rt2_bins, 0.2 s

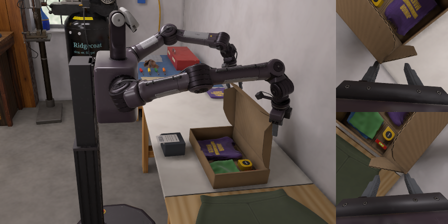R 704 -310 311, 23 22 -95, 63 71 31, 59. L 690 149 311, 24 -20 -95, -67 68 -32, 60. Base. Camera 47 -1327 902, 16 89 -43, 99 -16 4

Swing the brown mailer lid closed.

0 131 133 128 128 128 128 118 130 121 128 128 128 128 117 128 128 128
